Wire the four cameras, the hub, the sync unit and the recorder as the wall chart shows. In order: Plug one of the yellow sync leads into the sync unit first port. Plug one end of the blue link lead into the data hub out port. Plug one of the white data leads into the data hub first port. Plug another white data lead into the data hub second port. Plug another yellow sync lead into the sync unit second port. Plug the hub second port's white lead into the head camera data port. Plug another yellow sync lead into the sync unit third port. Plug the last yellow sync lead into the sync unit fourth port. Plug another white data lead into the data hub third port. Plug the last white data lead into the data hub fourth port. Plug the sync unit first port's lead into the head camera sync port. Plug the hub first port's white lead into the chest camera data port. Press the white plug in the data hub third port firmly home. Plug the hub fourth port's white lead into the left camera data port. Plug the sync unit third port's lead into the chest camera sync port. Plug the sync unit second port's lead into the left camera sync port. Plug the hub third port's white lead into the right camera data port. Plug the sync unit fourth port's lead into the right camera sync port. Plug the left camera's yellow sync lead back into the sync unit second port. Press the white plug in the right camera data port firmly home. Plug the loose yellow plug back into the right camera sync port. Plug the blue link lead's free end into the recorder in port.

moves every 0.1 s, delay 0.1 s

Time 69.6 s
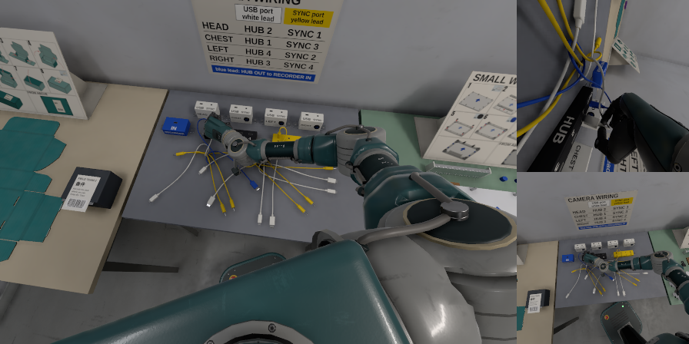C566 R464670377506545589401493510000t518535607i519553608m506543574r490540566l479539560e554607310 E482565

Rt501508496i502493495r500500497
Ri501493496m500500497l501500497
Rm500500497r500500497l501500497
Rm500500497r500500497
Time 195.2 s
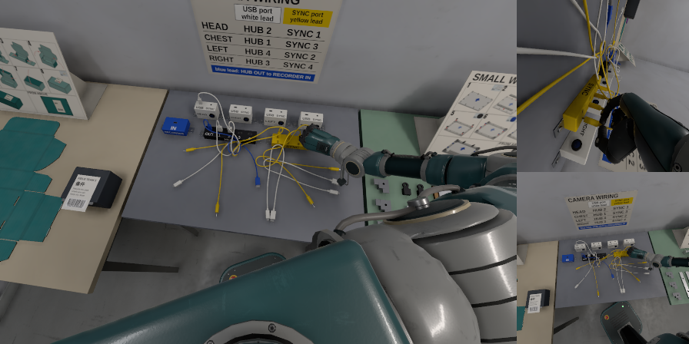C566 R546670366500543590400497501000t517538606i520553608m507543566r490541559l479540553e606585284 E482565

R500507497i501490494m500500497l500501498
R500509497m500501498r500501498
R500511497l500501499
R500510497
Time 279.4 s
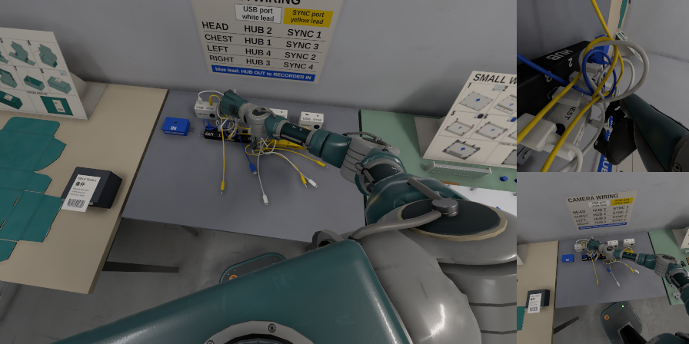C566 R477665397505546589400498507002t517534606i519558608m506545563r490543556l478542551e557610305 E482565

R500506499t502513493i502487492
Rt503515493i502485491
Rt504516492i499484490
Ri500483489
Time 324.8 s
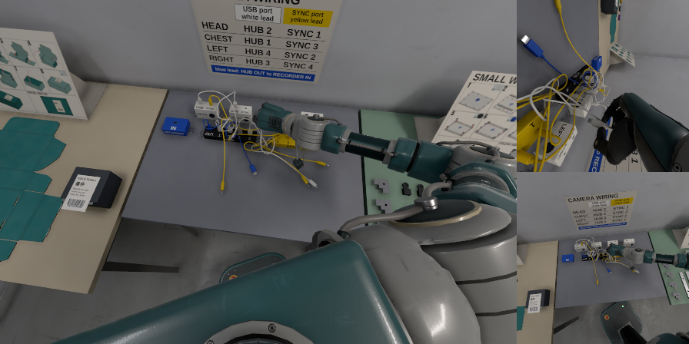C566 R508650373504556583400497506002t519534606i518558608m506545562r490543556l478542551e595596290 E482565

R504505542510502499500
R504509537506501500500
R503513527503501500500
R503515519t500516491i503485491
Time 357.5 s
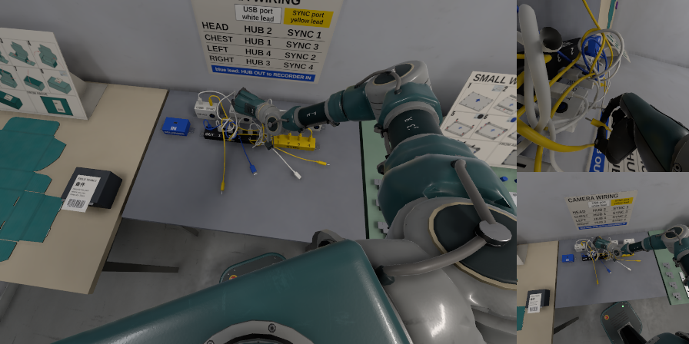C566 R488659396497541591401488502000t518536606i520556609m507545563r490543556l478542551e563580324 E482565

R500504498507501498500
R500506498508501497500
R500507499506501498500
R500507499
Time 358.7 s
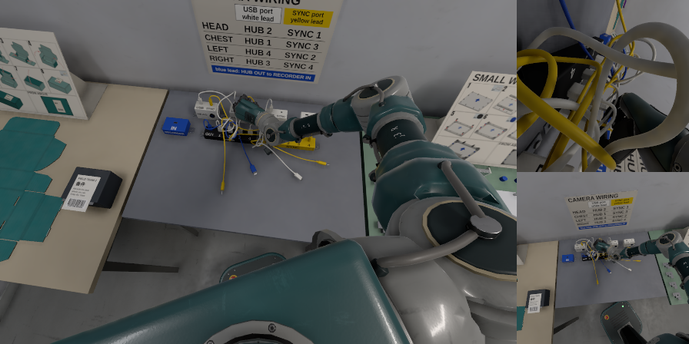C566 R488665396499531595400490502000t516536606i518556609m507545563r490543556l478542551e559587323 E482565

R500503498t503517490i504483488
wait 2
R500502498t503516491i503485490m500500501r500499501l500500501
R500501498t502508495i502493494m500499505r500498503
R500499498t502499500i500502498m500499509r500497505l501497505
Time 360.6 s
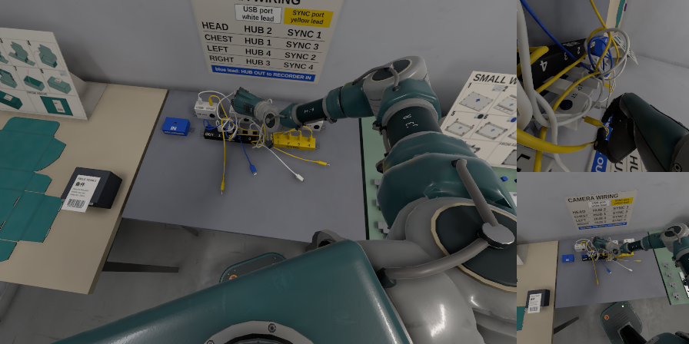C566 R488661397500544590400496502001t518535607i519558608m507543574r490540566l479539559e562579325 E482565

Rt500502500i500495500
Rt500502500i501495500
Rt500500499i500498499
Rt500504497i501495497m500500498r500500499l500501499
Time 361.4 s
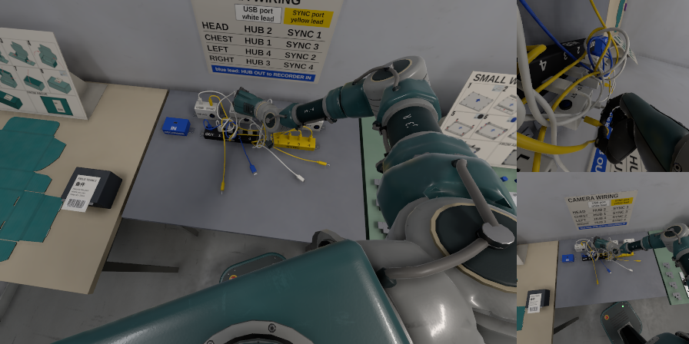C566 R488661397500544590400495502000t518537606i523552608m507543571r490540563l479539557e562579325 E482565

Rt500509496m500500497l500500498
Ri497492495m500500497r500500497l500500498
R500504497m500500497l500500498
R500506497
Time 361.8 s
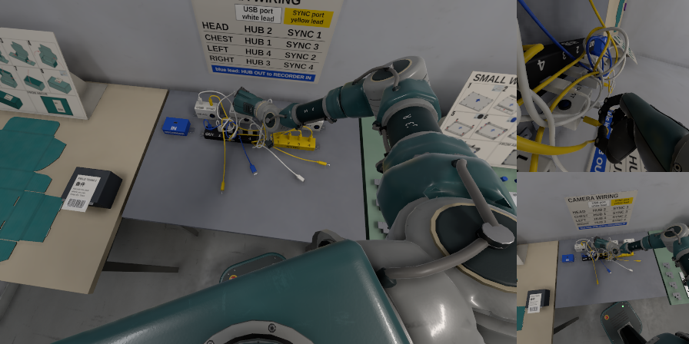C566 R488661397500544590400495502000t518538606i522552608m507543567r490540560l479540554e562579325 E482565

R500507497i500491494m500500497r500501498l500501498
R500509497
R500511497
R500511497t503509496m500501499r499501499l500501499
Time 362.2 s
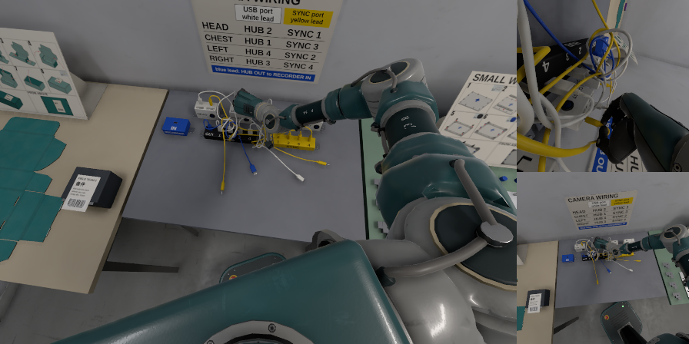C566 R488662397500543590400495502000t515538605i519552608m507543564r490541558l479540552e561581325 E482565

R501511496
R501512496
Rm500501499r500501499
hold
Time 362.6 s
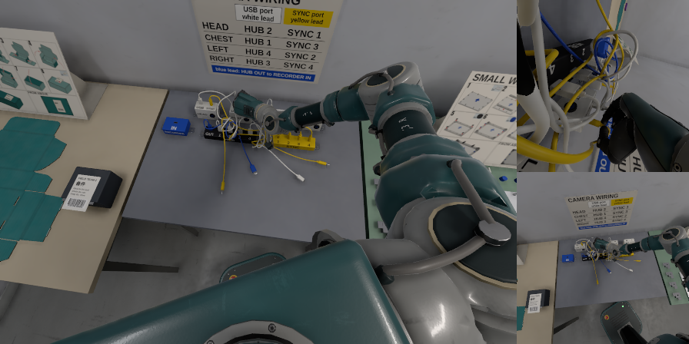C566 R488663398500543590400495502000t515538605i519553607m507544563r490542557l478541551e560582325 E482565

hold
R501507496t503507497i501492496m500500501r500501500
Rt503500500i500500498m500500502r500498502l500500503
R501505496t502493502i499510500m500499506r500498507l501498507
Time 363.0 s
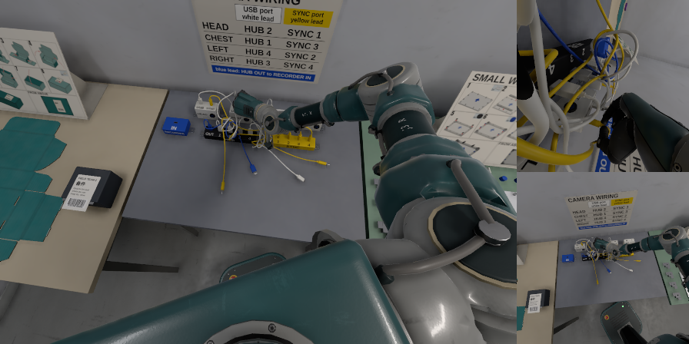C566 R488663397500543590400495502000t515538605i519553608m507545564r490542557l478541551e560582325 E482565

R501502496t502498501i499505500m499499510r500498508
R500496497t501493501i499508500l500499503
R499491498t501488500i499511500r500501503l500500502
R499491498t500481500i498514500m500500502r500500502l500500502
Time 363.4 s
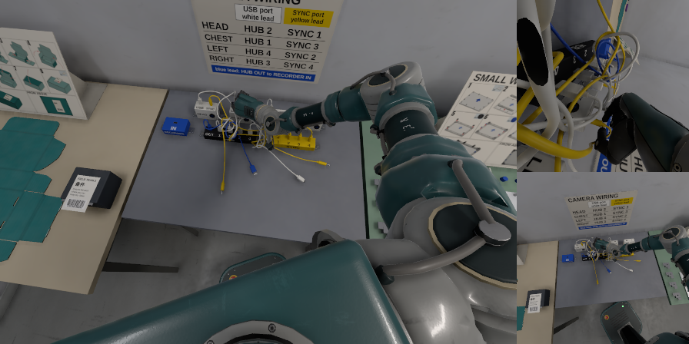C566 R488663396500544590400496502005t517533606i518562608m506544573r490540564l479539557e561581324 E482565

R499492498t498476500i497516502
R499493498t497478506i498512507
R500494498
R500495497t498492505i500505506
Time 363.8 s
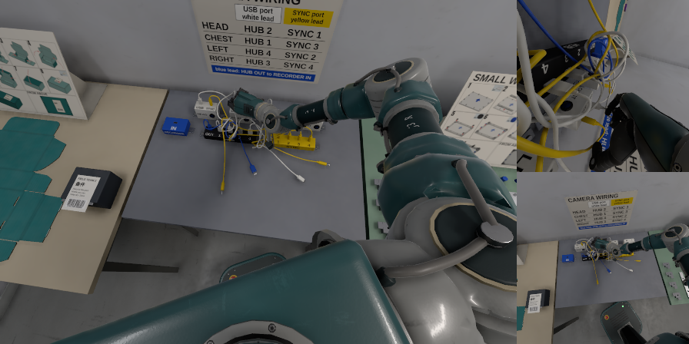C566 R488660396500544590400496502043t515504611i515581614m506543574r490540566l479539559e563579325 E482565

R499495496t500503503i500504503e500496502
R498495496t500507502i500504502
R498495496t501506502
R499496494t500503501i499502501
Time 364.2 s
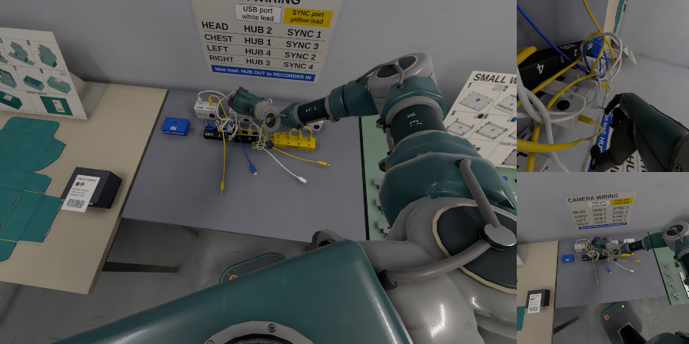C566 R488659395500544590400496502042t515507614i515584617m506543574r490540566l479539559e563577325 E482565

R500496493
R500495493
R499495492i500499499
R499494491
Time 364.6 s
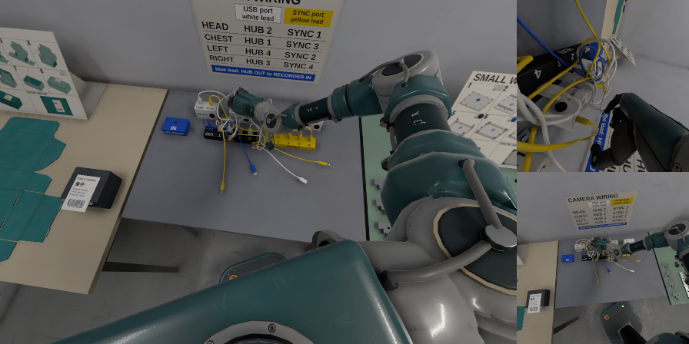C566 R488657393500544590400496502041t515509615i514586617m506543574r490540566l479539559e565576325 E482565

R499493488t500503496i500497496
R499491486t501509491i501492491
R499489483t502512492i502488492
R498489479498500500500t502511495i502489495e508489500
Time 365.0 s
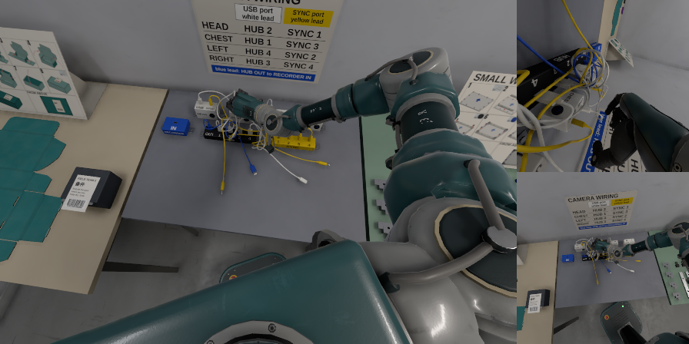C566 R488654387500544590400496502028t516517608i516577609m506543574r490540566l479539559e568574324 E482565

R498490476495499499500t501510499i501491499e507486501
R497491475491500498500t501509500
R497493474487500497500i501495500
R496495472484500497500t501504500i501495500
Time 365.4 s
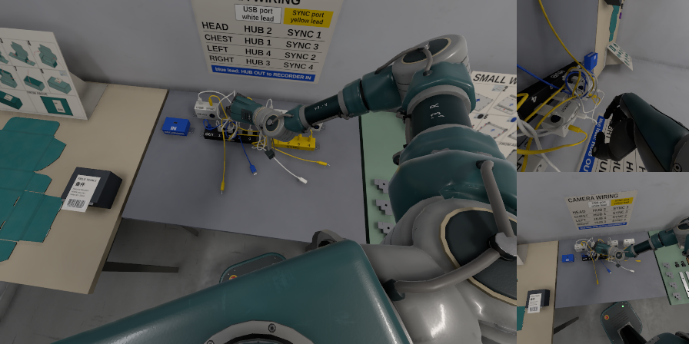C566 R487651377501554584400498502012t517528607i517568608m506543574r490540566l479539559e571567325 E482565

R496496471482500497500t499494499i500497499e504482502
R496496470481501497500t500498498i501494498m500500498r500500498l500500499e503482502
R496496470480501497500t500501500i500498500m500500501r500501500l501500500e499482503
R495496470480501496500t501503501m500500501r500500501e494480505
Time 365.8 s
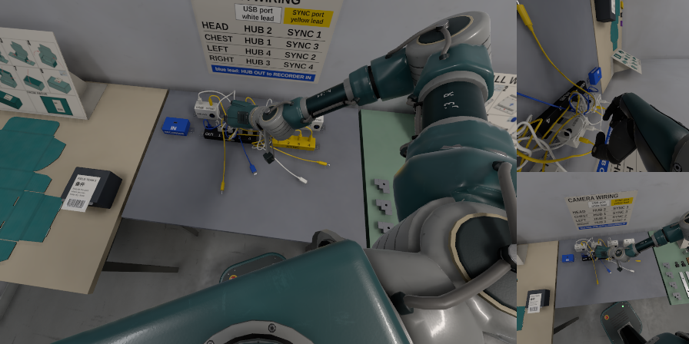C566 R486650366504572570400502503012t517526606i518563607m506543573r490540565l478539559e572562326 E482565

R495497470480501496500t500502501r500500501l500500501e495482504
R495497470480502496500t500502499i500497499m500500499r500500499l500500499e494483504
R496497470480503497500t500502500i500501500m500501500r499500500l500499500e493484504
R496498470480503497500t500501500i500501500r500500501e492486504
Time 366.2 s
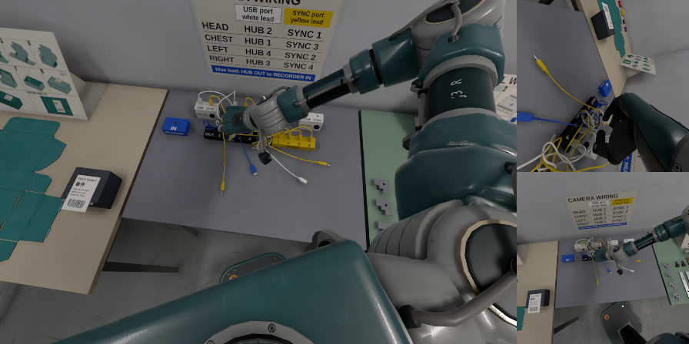C566 R485649352510589544400509504007t517530606i518562607m506543573r490540565l479539559e569553328 E482565

R496497469480503497500m500500501r500500501l500500501e492488504
R496497470481503497500e493491504
R496499470481503497500e494495503
R495499471480503497500e493497503
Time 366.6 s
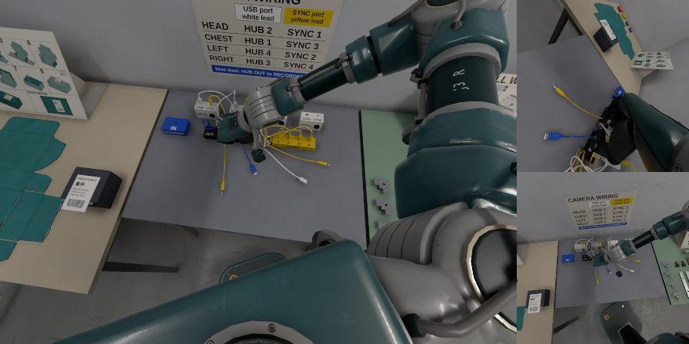C566 R484649341514597521401513505008t517531607i518564608m506543574r490540566l479539560e567550329 E482565

R494502473480503498500e493501503
R492507478480503500500e493512502
R489513483481503502500e497525500
R486520489482503505500e498536498
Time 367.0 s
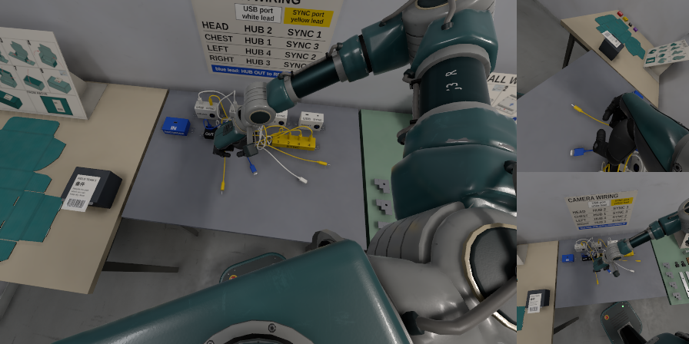C566 R480652330515598490401516505008t517531607i518564608m506543574r490540566l479539560e564554330 E482565

R484527493482503507500e497547495
R482531497482502508500e495552492
R482533499483502508500
R484533499486501508500
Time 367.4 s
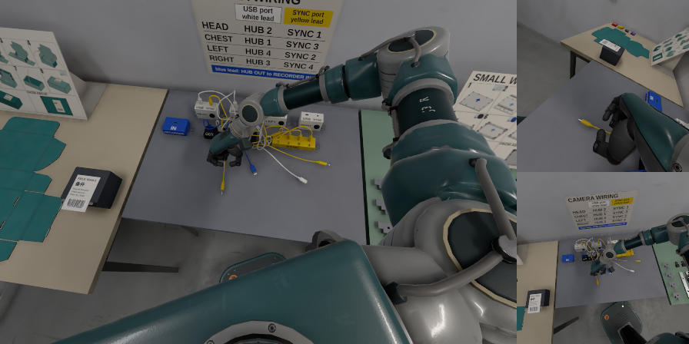C566 R473664327505594465400507505008t517531607i518564608m506543574r490540566l479539560e561574327 E482565

R487532498489501507500
R491527498492500505500
R495521498495500503500
R497513498
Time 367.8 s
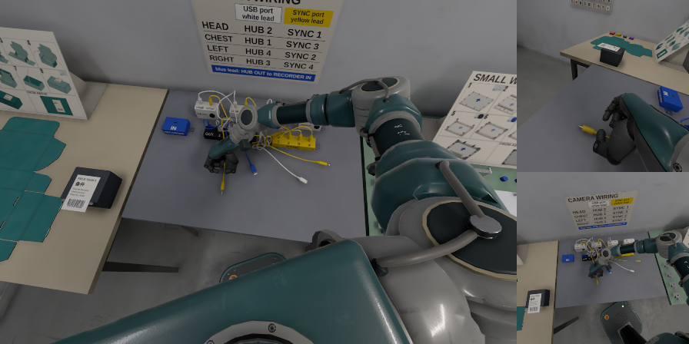C566 R469675326498588453400500505008t517531607i518564608m506543574r490540566l479539560e556589322 E482565

R499508498
hold
hold
hold
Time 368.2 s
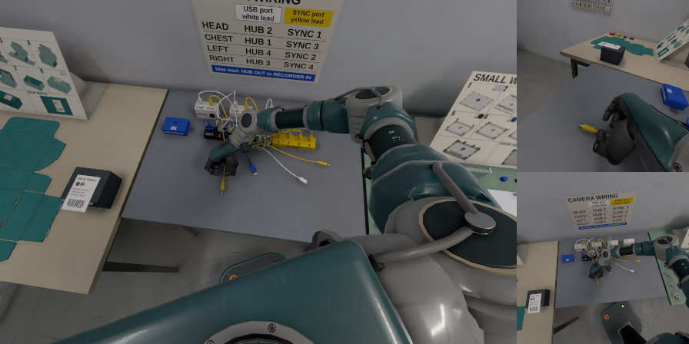C566 R469677326497588453400500505008t517531607i518564608m506543574r490540566l479539560e556591322 E482565

hold
R499500499
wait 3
R500503496
R499507492
R499512488501501499500e498504498
R498515488e497505497
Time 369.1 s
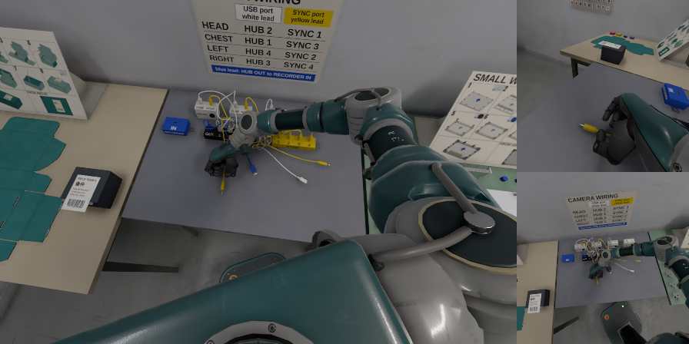C566 R469678325497588453400500505008t517531607i518564608m506543574r490540566l479539560e555591321 E482565

R499514491e496507496
R499513494e495509496
R499510497
R499508498
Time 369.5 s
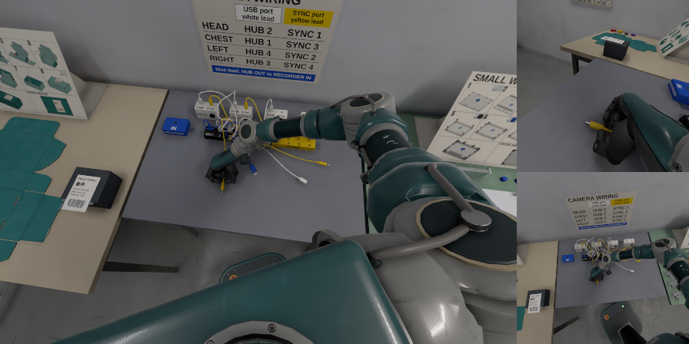C566 R468685322498589454400500506008t517531607i518564608m506543574r490540566l479539560e553595320 E482565

R500505499
R500504498
hold
hold
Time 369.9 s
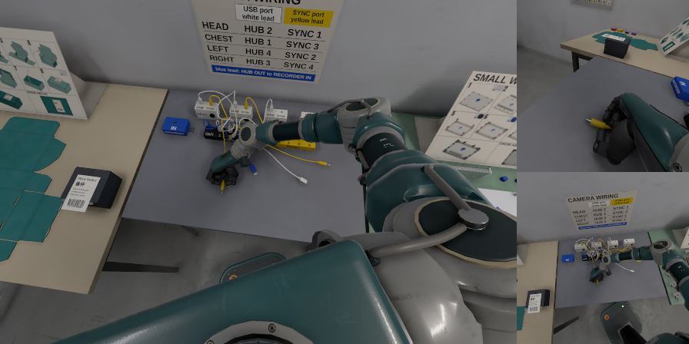C566 R468687322497589454400500506008t518531606i518564608m506543574r490540566l479539560e553596319 E482565

Rt500503500i500497500
Rt500505500i501495500
hold
Ri500495500
Rt499500500i500498500
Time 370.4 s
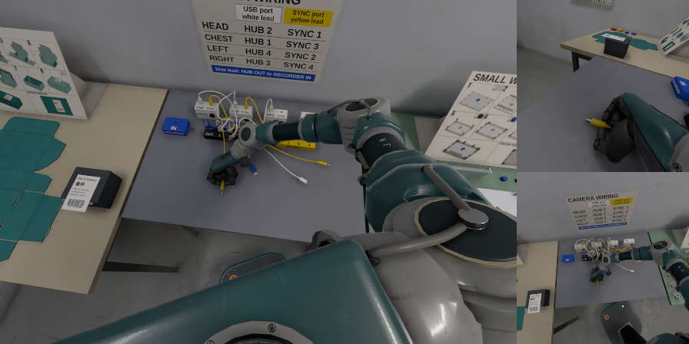C566 R468687322498589454400500506002t518534606i519560608m506543574r490540566l479539560e553596319 E482565

Rt500499499i500498499m500500499r500500499l500500499
Rt500502497i501496497m500500497r500500497l500500497
Rt500505497i501494496l501500497
Rt500504498i500496498m500500497r500500497
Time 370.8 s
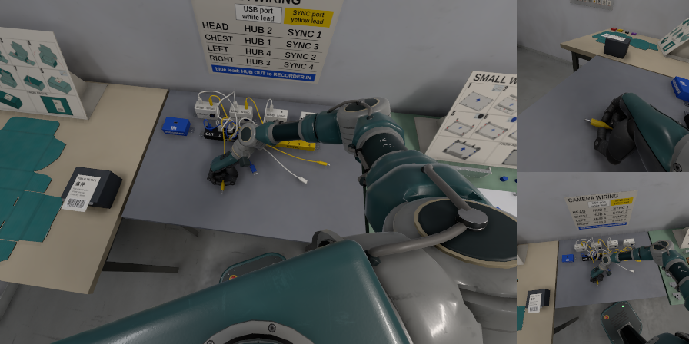C566 R468687321498589454400500506001t518534605i519557607m506543572r490540565l478539558e553596319 E482565

Rt500503500i500497500m500500497r500500497l501501497
Rt500502500i500498500m500500497r500500497
Rm500500497r500500497
Rm500500497r500501497l500500498
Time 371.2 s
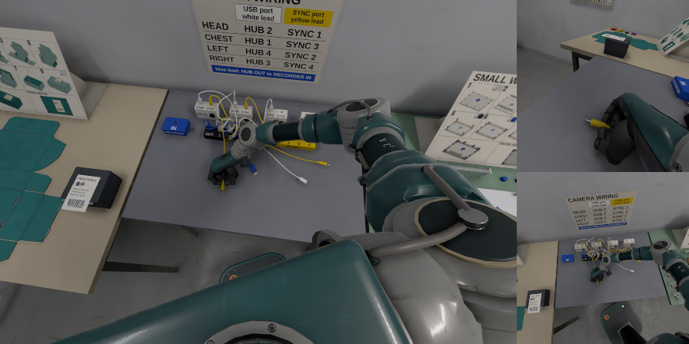C566 R468687322497589454400500506001t518535605i519557607m506543569r490540561l479540555e553596319 E482565

Rt500503499i500497499l500501498
R499498499t501506498i501495498m500501498
R499496500t501506497i501494497m500501498r500501498l500501499
R500491500t501507497i502493497m500501498l500501499
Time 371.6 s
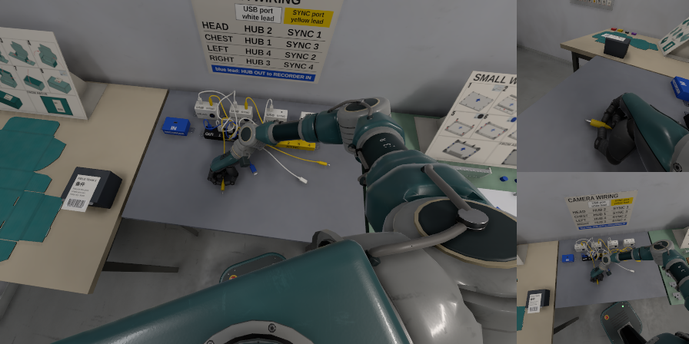C566 R468687322498589454400500506000t518535606i519557607m506544565r490541558l479541553e553596319 E482565

R500486500501500500500i501493497m500501498l500501498
R501480501503500500500t500507497r499501499
R503474503505500500500m500500499r499501499
R506469505508500500500m500500499e517471511
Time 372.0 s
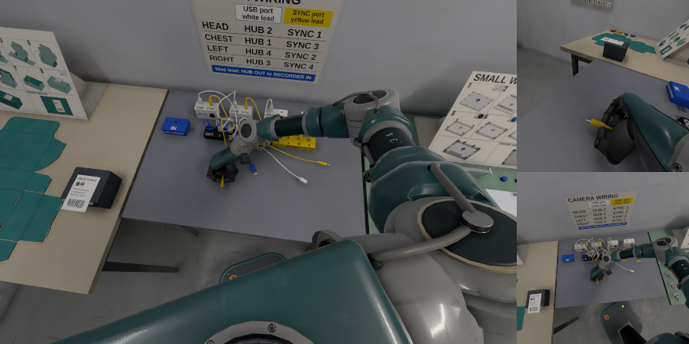C566 R469679323498590457400500506001t518535606i519557608m506545563r490542557l478542551e557590322 E482565

R508468506512499500500e518465511
R511469507515499500500t501509495i502491495r500501499e517461511
R512472508518500500500t501511494i502490494
R513479508518500500500t501513493i502488493
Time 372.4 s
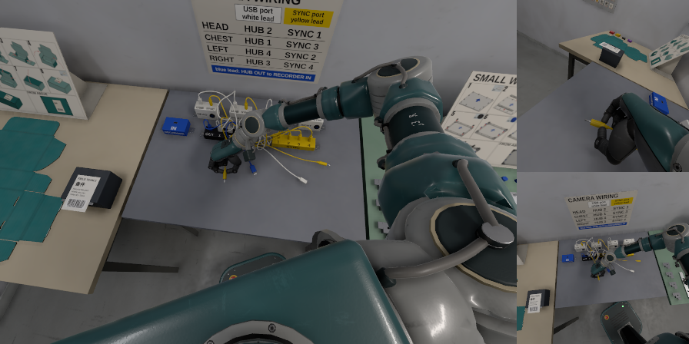C566 R474667327498597476400499506000t518535606i519556608m506545563r490543556l478542551e564574326 E482565

R512486506517499500500t502514492i503487492e511474503
R512492505516499500500t502516491i502485491e517493495
R512494506516500501500t502515492i499486492e527510486
R514495508517500501500t502510495i502491495m500500499
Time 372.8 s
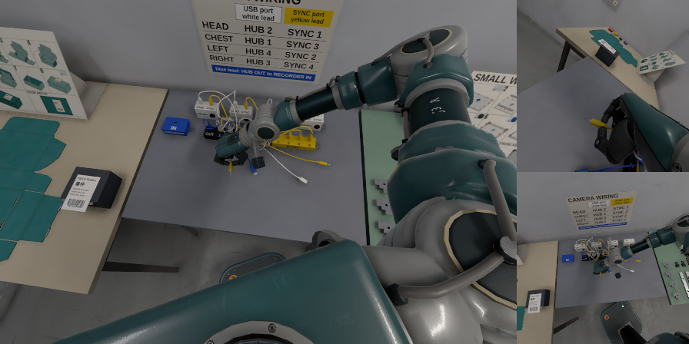C566 R478663331497600497400498504000t518536606i518556608m506545563r490543556l478542551e568567327 E482565

R516494511519500500500t501507497i501493496
R517493514520501500500
R518491515520501501500
R519488515520501501500t501508496i502492495m500500501
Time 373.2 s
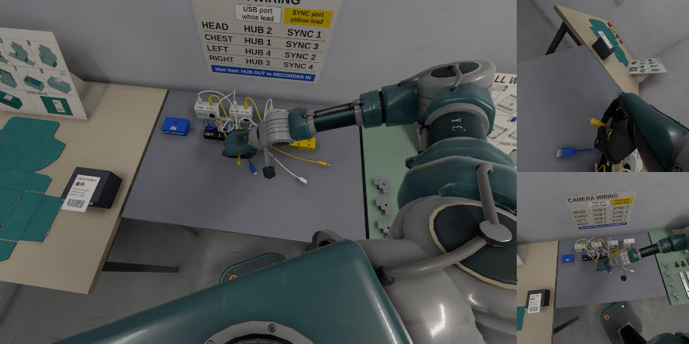C566 R486660338496597526400495504000t518536606i518556608m506545562r490543556l478542551e583576316 E482565

R519487515521501500500t501507496i502493496
R519487515521501500500t501508495i502492495
R520487516521500500500t501509495i501491494
R520487517520500501500t500507496i500493495
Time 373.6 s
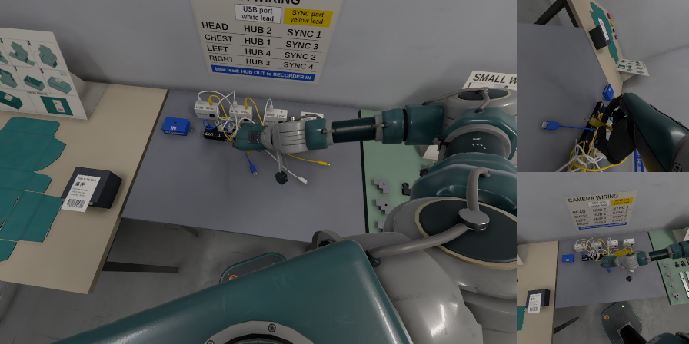C566 R494654346496585552400493504000t518536606i519556608m506545563r490543556l478542551e592579306 E482565

R521489520520501501500t501508496i501492495
R523490524520501501500t501510495i502490495
R527491531521501501500t501512494i502489494
R528492536520501501500t502514493i503487492e511507480
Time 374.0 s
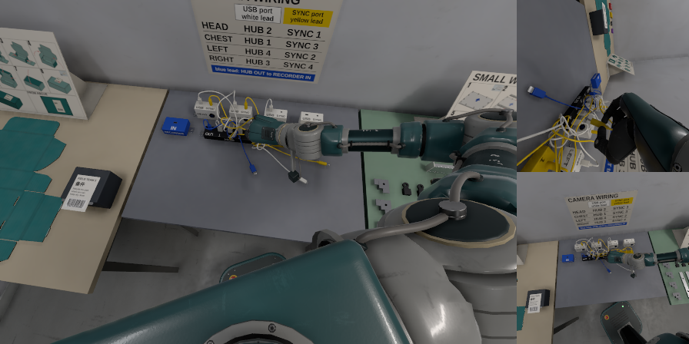C566 R503649357495567574400491502000t518536606i519556608m506545563r490543556l478542551e599582297 E482565

R529495541518502501500t502515491i503486490
R527497544515502500500t502516491i503485490
R525502545511501500500t501512494i502488493
R521505543508500500500t501509495i502491494m500500499
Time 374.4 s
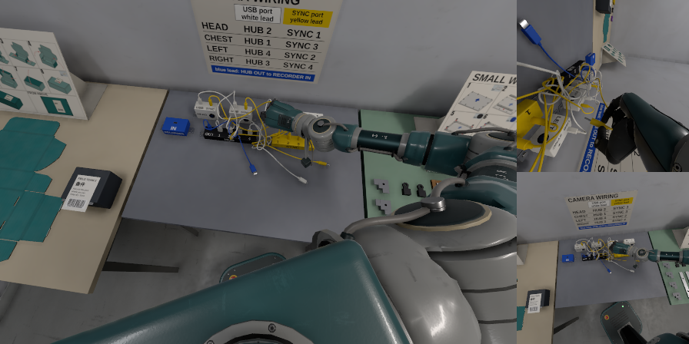C566 R515648376496550586401489502000t518536606i521556608m506545563r490543556l478542551e600588291 E482565

R516510538505500500500t500507496i499492495
R512514531t502508495
R508516522501501499500
R505516514t502509496m500500501
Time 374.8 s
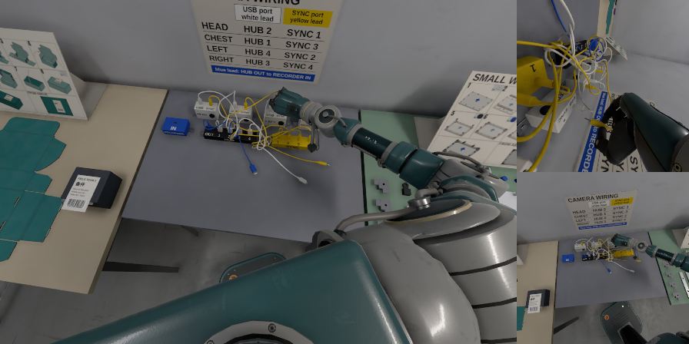C566 R520653388496547588401489501000t518535606i519556608m506545562r490543556l478542551e593601286 E482565

R502512508t501508496i501493496
R501510504e483520491
R500506502
R500504500
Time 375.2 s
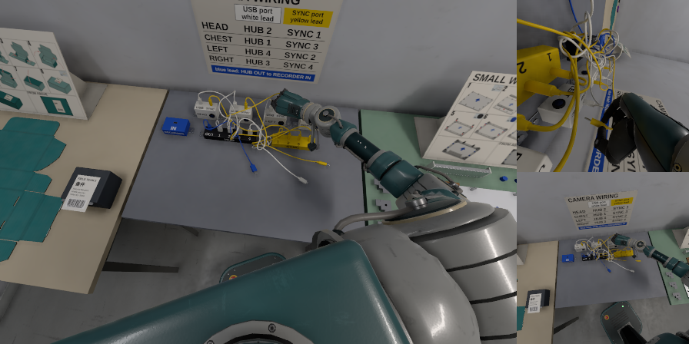C566 R521659392497547588401490502000t518536606i519556608m506545563r490543556l478542551e584612282 E482565

hold
hold
hold
hold
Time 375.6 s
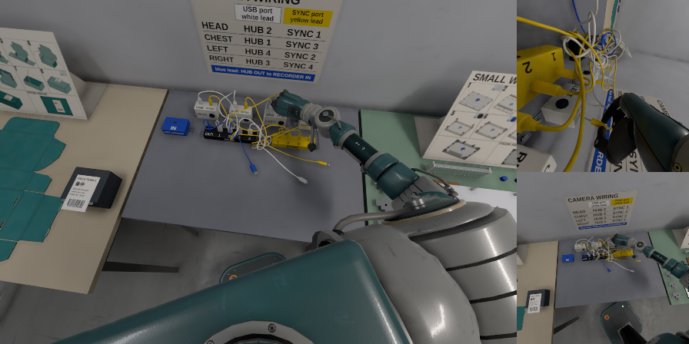C566 R522659392497547588401490502000t518536606i519556608m506545563r490543556l478542551e584612282 E482565

hold
hold
R498499499502501500500
R497501498504501499500
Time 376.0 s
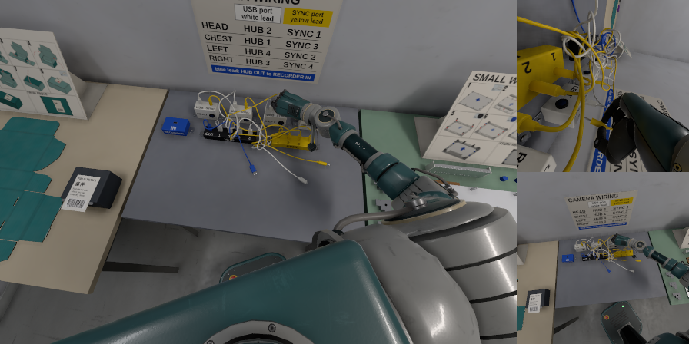C566 R522659392497546589401490502000t518535606i519556608m506545563r490543556l478542551e584612282 E482565

R496504497505500498500
R497506497505500497500
R498507498504501498500
R499507498
